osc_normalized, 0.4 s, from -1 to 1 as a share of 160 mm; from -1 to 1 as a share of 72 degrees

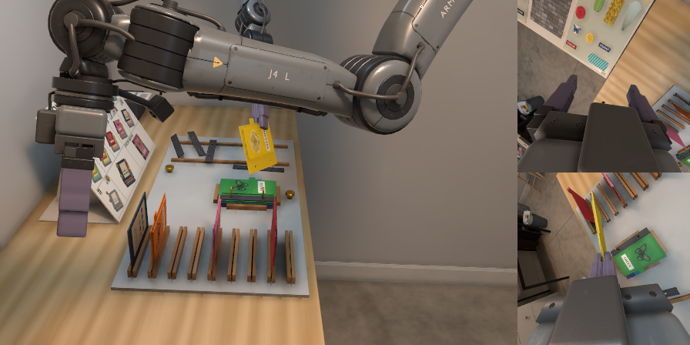R 166 -198 1030, 21 63 -75, 62 -68 -39, 4. L 635 266 1177, 25 27 -93, -12 -94 -31, 94. Base. Camera 657 779 1496, -39 -78 -48, -90 43 4

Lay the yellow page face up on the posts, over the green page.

[-0.103, -0.189, -0.092, 0.303, 0.097, -0.271, 1.00, 0.000, 0.000, 0.000, 0.000, 0.000, 0.000, -1.00, 0.000, 0.000, 0.000]
